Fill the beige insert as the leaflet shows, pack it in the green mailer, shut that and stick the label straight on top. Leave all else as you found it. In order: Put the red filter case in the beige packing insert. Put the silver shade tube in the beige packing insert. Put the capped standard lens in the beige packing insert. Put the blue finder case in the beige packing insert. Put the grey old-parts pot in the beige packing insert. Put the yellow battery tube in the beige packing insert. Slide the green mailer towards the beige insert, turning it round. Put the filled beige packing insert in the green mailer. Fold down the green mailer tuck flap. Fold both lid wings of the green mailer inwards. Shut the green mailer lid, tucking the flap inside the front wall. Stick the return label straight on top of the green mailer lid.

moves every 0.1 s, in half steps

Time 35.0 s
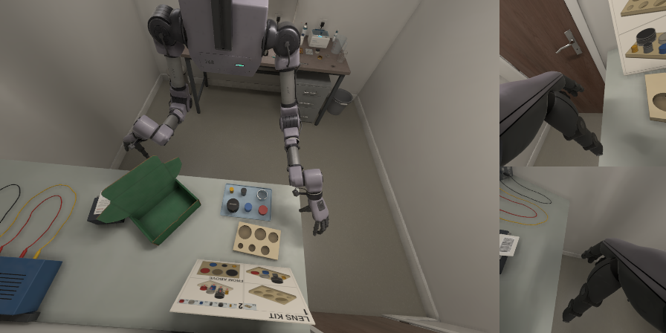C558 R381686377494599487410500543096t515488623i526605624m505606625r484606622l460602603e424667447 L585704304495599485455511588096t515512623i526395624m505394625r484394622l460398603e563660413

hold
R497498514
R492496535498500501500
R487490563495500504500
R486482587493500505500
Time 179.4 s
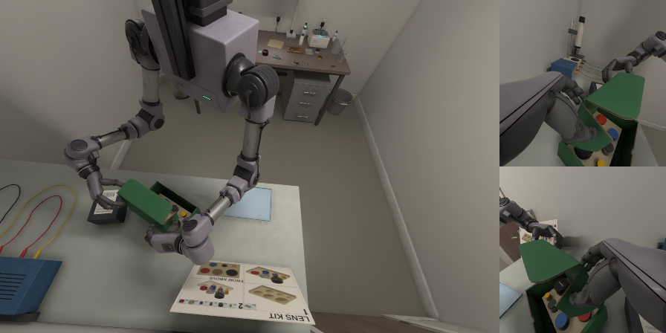C558 R389679319575566494501490401056t514510624i524581625m505581626r486581622l465581609e397663411 L434679291462566564590510543055t515489624i524419625m505419625r486419622l465419609e511662340

R522518537468500518500 L520518537468500518500t501497500
R522518535468500518500t501497500i500499500 L520518537469500520500
R522520535468500518500t501505500m500499500r500497500l501497500 L522520535469500520500
R521522533468500518500t501512500i500496500m500497500r501494500l501495500 L521522533469498520500
R521524533468500518500l501495500 L518522532469500520500t500498500
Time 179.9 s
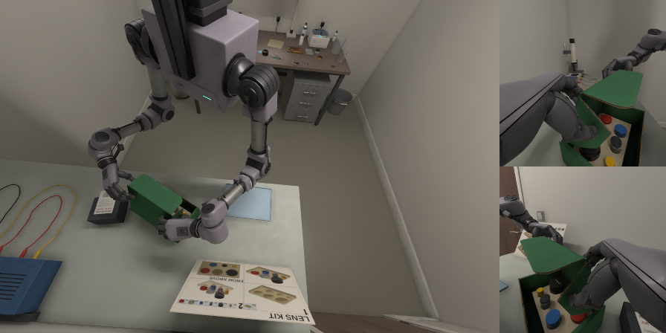C558 R394684327562574473505462408054t515511624i524582625m505579625r487577622l465578609e404666428 L439685300449574544585538536054t516488624i524419625m505419625r486419622l465419609e524666354

R520526531468500518500t500509500i500495500 L518524530470500518500
R518528530468500518500i500494500m500498500r500498500l501497500 L517526528468500518500t500498501
R517530528470500518500t500505500r500498500 L515528529469500520500
R518532525470500518500i500494500m500498500r500498500 L514530525469500520500
R515534524468500518500t501503500i500495500l500499500 L514532525469500520500t499497500
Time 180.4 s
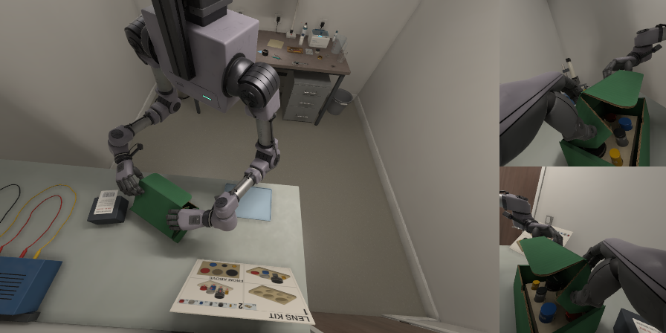C558 R398691334549573452514439422048t514515625i524580625m505576625r487574622l466574609e410665443 L443692306436573523576561522054t516488625i524419625m505419625r486419622l465419609e534665365

R513534523470500518500t501502500i500497500 L513532523470500518500
R511530519474500516500t501501500m500501500 L511528517474500516500
R506520511485500510500t501500500 L505516509485500510500
Ri500498500 L503506503
R500502500 Lt501498499
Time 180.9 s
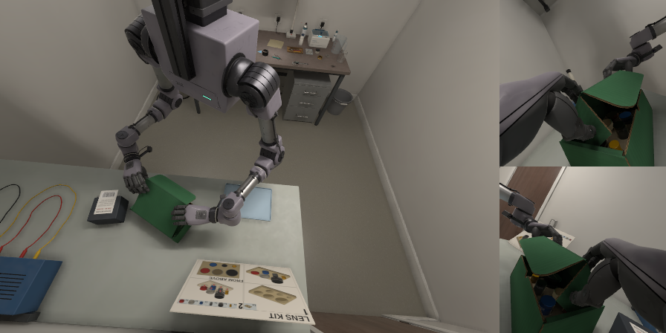C558 R399696336542569441520429432050t514514625i524581626m505577625r487573622l466574609e411664449 L445696309429569512570570512053t514487625i524419625m505419625r486419622l465419609e539663369

Rt501500500
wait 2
Lt501498500
hold
L498500501
L499500503
hold
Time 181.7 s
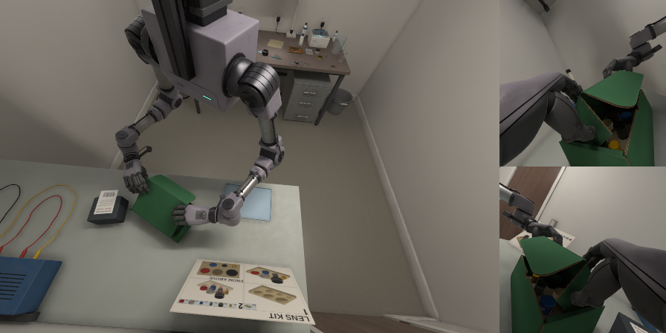C558 R399696336542569441520430432050t514514625i524581626m505577625r487573622l466574609e411664449 L444696309429569512570570512054t515488624i524419625m505419625r486419622l465419609e539664369

hold
hold
R499494503512498493500i500499500 L505502502512498493500t502501500i500496500m500497500r500496500l499497500
R497488503526494484500t499500500i500499500 L511502502525496486500t502504500i501494500m500495500r500495500l500498500
R498488507535494480500t500499500i500501500m500501500r500501500l500501500 L511502502530496482500t502505500l500498500
R502490510539494479500 L509502501528498483500t501505500i500498500l500498500
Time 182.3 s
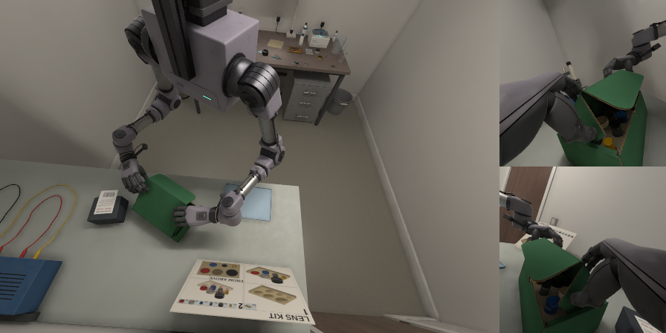C558 R399695338550573454516439422052t513513624i524581626m505577625r487573622l466574609e409664447 L446696309434573520575562522062t516491624i524413625m505415625r486415622l464416609e540663369

R505488513540492474500t501499500i500502500m500502500r500502500l500502500 L504500500517498489500r500499500
R507484512543492471500t501499500m500502500r500502500l500502500 L502500499507500495500t501502501l500498500
R506482511543494471500t501495500i500505500m500506500r500505500l499505500 Lt499500500
R505480509541498472500t501492500i501508500m500511500r499512500l498511500 L500502500500500500500i500502500
R505480507540498474500t501490500i501510500m500512500r499516500l497512500
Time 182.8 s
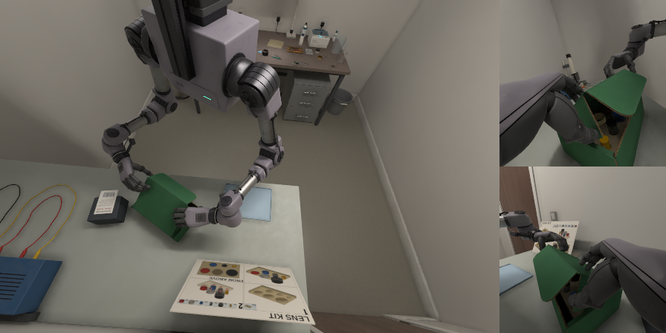C558 R402690342570569484509469405063t515508625i524587626m505584625r486581622l465580610e406665441 L447697309438574526578556527065t515493624i524412625m505414625r486414622l464414609e539664369

R503480503538500475500t500490500i501511500m500511500r498519499l498511498
R508484499528502479500t500489500i501509500m500510500r499514499l498509497 L502500499
R513488500515506484500t500491500i501507500m500508500r499508500l498508497 Li500502500
R519494493507514485500l499506497
R520498486504520482500i500501500l499506497
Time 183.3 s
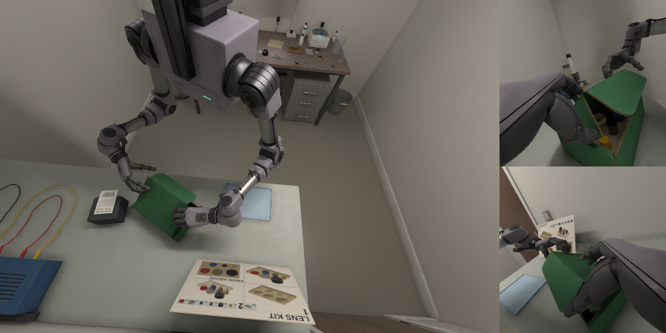C558 R405686342582557494500489401092t515493625i525601626m505600625r484601622l462594607e406665438 L447697309438574526578556528065t515493624i524413625m505414625r486414622l464414609e539664369

R522502483501522485500l499504498
R520504484500522487500 Li500503501
R518506485496520489500
R513506484495518491500
R507506489496512495500 Li500504500
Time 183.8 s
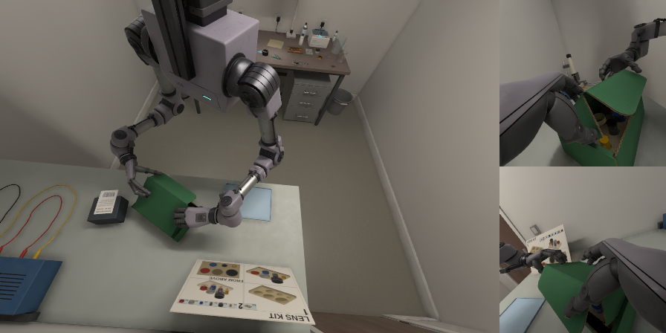C558 R409687337586547477480488403092t515493625i525600626m505600625r484601622l462596606e416666440 L447696309438574526578556528065t515493624i524413626m505414625r486414622l464414609e539664369

hold
hold
hold
hold
R509502512498502501500t500502500i500497500m500497500r500497500l501496502
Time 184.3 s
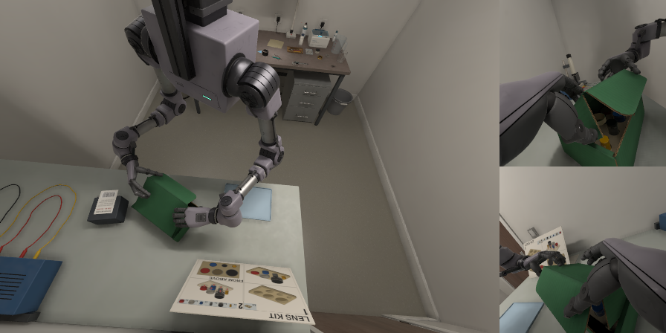C558 R410687336585546475478488403092t515493625i525600626m505600625r484601622l462596606e417666440 L447696309437574526578556528065t515493624i524413626m505414625r486414622l464414609e539664369

R514504520496504501500t500506500i499494500m500493500r501493500l502493503 Li500504500
R511508517493504503500t500509500i499491500m500490500r501490500l502490503
R501508504491502505500t500510500i499490500m500489500r501489500l500501500
R497510499486500508500t500510500i499490500m500489500r501490500
R498512501485500510500t500511500i499490500m500495500r500495500l499504499 Lt500499500
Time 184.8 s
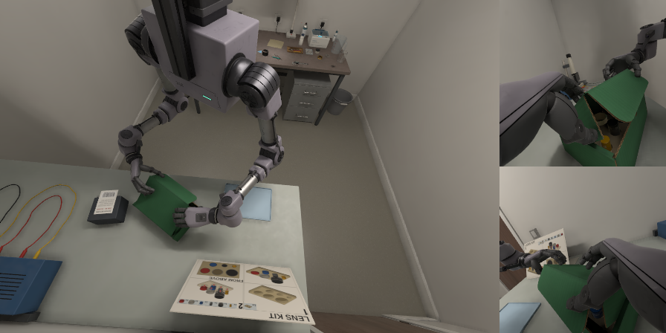C558 R411689339582547469477478405066t516504625i524586626m505585625r486586622l462593608e419665445 L447697309438574526578556528064t515493624i524416626m505414625r486414622l464414609e539664369

R496510500483500511500t499510500i500497500m500495500r500495500 Li500501499
R497510499481500511500t499498500i500497500m500496500r500495500 Li500500499
R497510497481500511500t499504500m500498500r501494500l500501499
R497510499483500511500t500518498i499491499m500496499
R496512500481500511500t500533495i499485498m500493499l501492503 Li500498500
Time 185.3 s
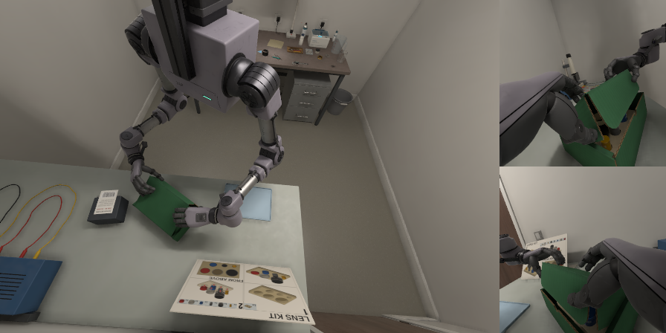C558 R410692338577550461481460410050t517514624i523578625m505580625r486581622l462594607e417665447 L447697309438574526578556527063t515493624i524416625m505414625r486414622l464414609e539664369

R497512499479500512500t500531495i499486498m500493499r500495499l502491503
R497512497477500513500t500523495i499488498m500489499r500496499 L505498496i500499501
R497514497477500513500t500508498i499492499r500498500l500499500 L509496490
R500516500481502511500t500501500i500494500r500499500l500501500 L512494487
R502518506485502510500t500496501i500498500m500494500r500499500 L516492485
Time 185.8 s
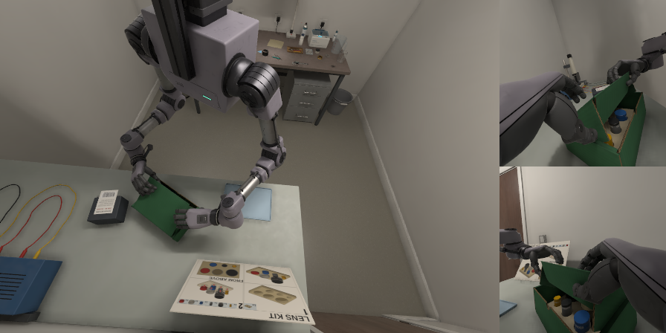C558 R409695338571550451486441420028t516527623i522568625m505573625r486579621l464587610e415664448 L449696307438574526578556528064t515493624i524414626m505414625r486414622l464414609e541663367

R505522509486500509500t500496501 L518492485
R505524507486498509500t499496501i500501500m500497500l500501500 L516492485
R504520505486500508500t498498500i500502500m500498499 L512494487
R503516503488500507500t498498500 L509496490
R503512503493500505500t498499500i500502500m500498499l500501500
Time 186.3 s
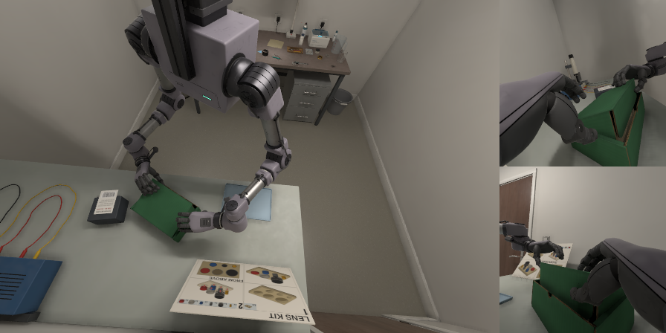C558 R410699339567549445491432428036t517520624i523570625m505573625r486578621l463587610e414664448 L453694304438574526578556527064t515493624i524414626m505414625r486414622l464414609e546661363

Rt498499500
hold
Rt498499500
hold
hold
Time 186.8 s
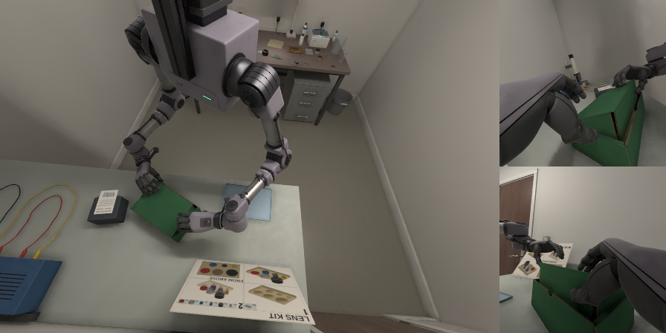C558 R410700339567549445491432428038t517518624i523571625m505573625r486578621l463587610e414664448 L452694304438574526578556528064t515493624i524414626m505414625r486414622l464414609e546661362

hold
R499500498508496505500 L520486490
R497500499515494511500t499500500m500499500 L540474483497500499500
R502500499518496514500t500501500m500499500 L547472478485498493500
R503502507520500518500t500501500i500501500m500501500r500501500 L536476482474494488500
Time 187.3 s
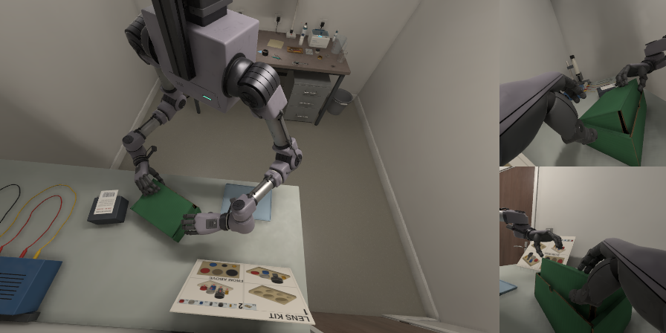C558 R410700340564560453498439421042t517516625i523571625m505575626r486578621l463587610e416664448 L460689300440577520579556524064t515493624i524414626m505414625r486414622l464414609e555656359

R506506511518502519500t500501500 L519484489469494486500
R507510512514502520500t499500500i500502500m500499499r500502500l500502499 L510490492467494485500
R508516516508500522500t500498500i500503500m500499499r500502500l499503499 L506492493467492485500
R509522518504502522500t500494500i501507500m500503499r499506500l499506498 L505494496471492485500
R508530516498502522500t499491499i501511500m500507499r499509500l498507497 L504498499481496490500
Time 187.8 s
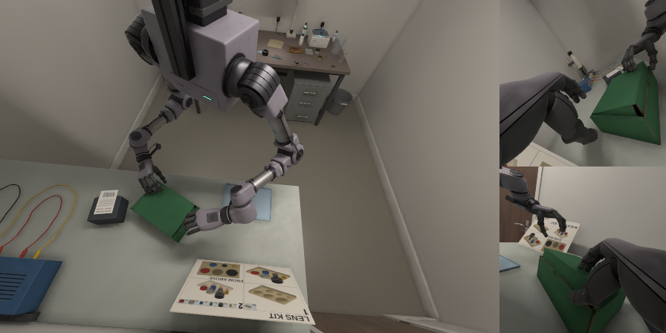C558 R412704343550575457507447416050t517514625i523576625m505582625r486583621l463591608e425664450 L463687297450586493585550515064t515493624i524414626m505414625r486414622l464414609e558655365

R508536514491502522500t499489499i501513500m500510499r499511500l498508497
R506540511486502520500t499488500i501513501m500513500r499511500l498507497
R504542509482502515500t499488500i501512500m500515499r499510500 L500500500
R500540506483502513500t499488500i501511500m500515499r499507500l498507496
R500536504485500510500t500491500i501509500m500514499r499510500
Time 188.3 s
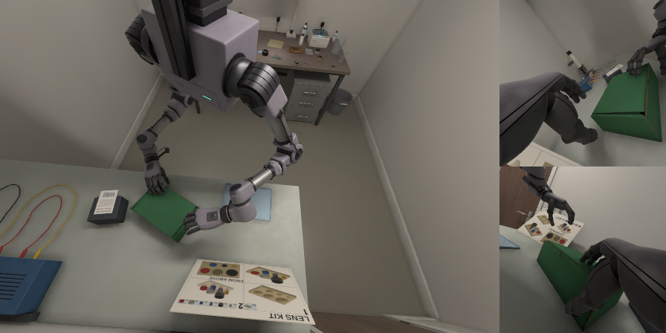C558 R412714346537575446515437423090t515495624i525596625m505603624r484600621l461599605e427663453 L463687297451587492586550514064t515493624i524414626m505414625r486414622l464414609e557656366

R501524502493500505500t500496500m500502501r499508500
R500516500502500499500m500496501r499507500
R500510500m500493501
Rr500500501
R500502500m500494501
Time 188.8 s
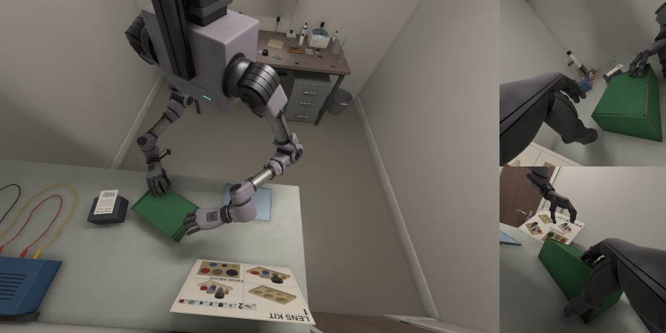C558 R412717346537575445515436424095t515493624i525601626m505605624r484609621l461599605e425663453 L463687297451587492585550514064t515493624i524414626m505414625r486414622l464414609e557656366

R500498500m500493501r500498501
R498476505i500499500m500492501
R493448511m500492501r500498500
R482422513503500501500m500498500r500497500
R466412511503500507500m500502500r500496500l499502499
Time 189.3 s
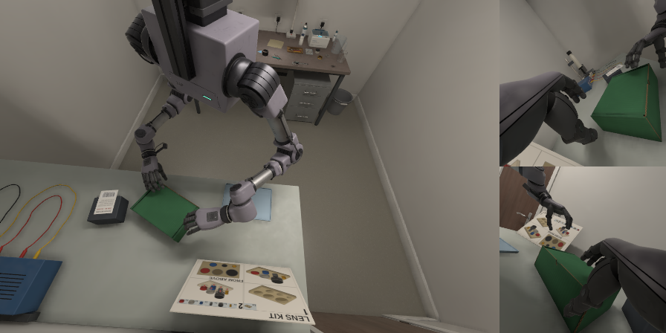C558 R409705348536576446516438423090t515493624i525600626m505597625r484605622l461599605e425661458 L463687297451587492585550514064t515493624i524414626m505414625r486414622l464414609e557656366

R439422502506500515500m500503500r500496500
R415438491508500521500m500503500r500497500l500501500
R403448485507502523500r500497500
R407452486507502523500l500498501
R426462490505500519500
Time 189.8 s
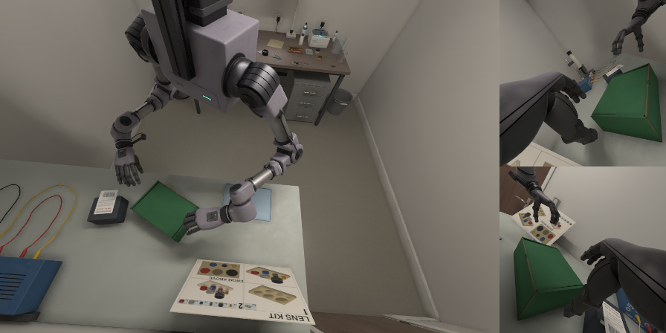C558 R387690347521585451527447419092t515493624i525600626m505600625r484601622l461600605e406659461 L463687297451587492585550514064t515493624i524414626m505414625r486414622l464414609e557656366

R445472491505500513500l500498501
R471486496503502507500
hold
hold
hold
R500500500
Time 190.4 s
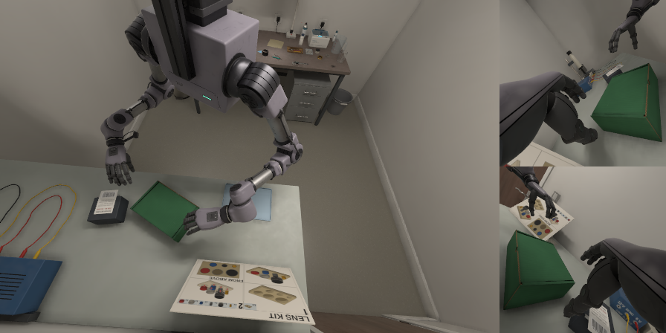C558 R381687346516587453528450418092t515493624i525600626m505600625r484600622l461598605e399657461 L463687297451587492585550514064t515493624i524414626m505414625r486414622l464414609e557656366

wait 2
B500498500
B500493498
B500486496
B501478494
B502470493
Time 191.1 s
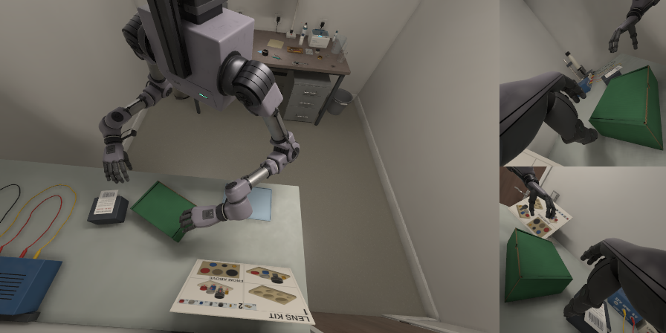C558 R376687350516587452528450418092t515493624i525600626m505600625r484600622l461598605e395657464 L457687300451587493586550513064t515493624i524414626m505414625r486414622l464414609e552656368

B502463491
B502457489
B502451487
B502446486
B502439485
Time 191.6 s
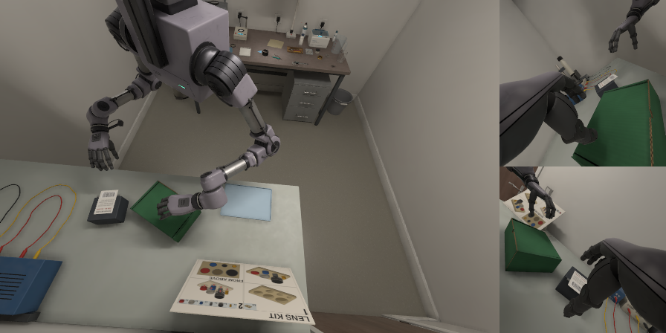C558 R353687365514586452524450417092t515493624i525600626m505600625r484600622l461598605e377657479 L432687312450587495586550509064t515493624i524414626m505414625r486414622l464414609e530656376

B502436484
B503432482
B503429481
B503430482
B502429482
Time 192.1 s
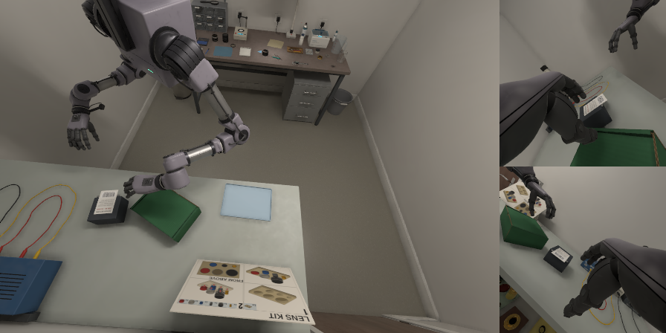C558 R319687391511586451519450416092t515493624i525600626m505600625r484600622l461598605e350657503 L394687333450587498587550504064t515493624i524414626m505414625r486414622l464414609e496656391

B502428482
B503427481
B503428481
B503431482
B502435484
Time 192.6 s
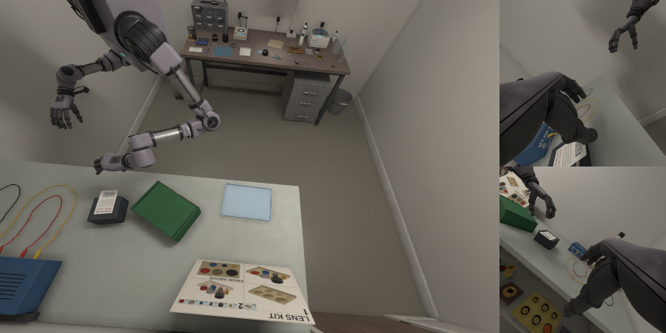C558 R285687421507587450513450414092t515493624i525600626m505600625r484600622l461598605e324657531 L356687358450587501587550498064t515493624i524414626m505414625r486414622l464414609e462656408

B502438484
B502442485
B502447486
B502452488
B502460490
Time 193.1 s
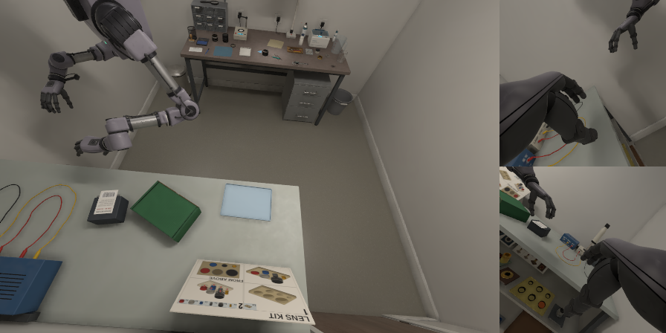C558 R260687446505587450508450414092t515493624i525600626m505600625r484600622l461598605e305657553 L328687380450587504586550493064t515493624i524414626m505414625r486414622l464414609e436656424

B502466491
B501473493
B501480495
B501488497
hold
